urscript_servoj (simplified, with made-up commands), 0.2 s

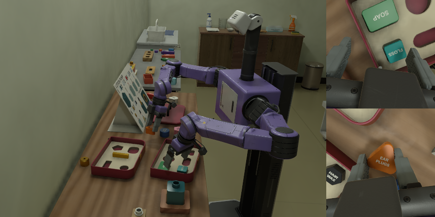R joints 94 40 88 114 -72 -93 77, 486 -68 876, 26 13 -96, 45 -89 0, 44. L joints 126 78 54 128 -59 -77 11, 433 235 872, 19 -29 -94, -85 -53 0, 94. Torso joints 643. Base. Camera 724 1369 1617, -18 -90 -40, -98 19 3
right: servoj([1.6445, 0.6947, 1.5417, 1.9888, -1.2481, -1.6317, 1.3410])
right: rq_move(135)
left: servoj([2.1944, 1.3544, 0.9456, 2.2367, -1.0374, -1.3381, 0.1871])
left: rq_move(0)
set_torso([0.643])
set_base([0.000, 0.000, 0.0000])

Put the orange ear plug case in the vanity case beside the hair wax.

right: servoj([1.7273, 0.5558, 1.4947, 2.0883, -1.2151, -1.6797, 1.7271])
right: rq_move(156)
left: servoj([2.1936, 1.3549, 0.9452, 2.2369, -1.0389, -1.3368, 0.1864])
set_base([0.000, 0.000, -0.0003])
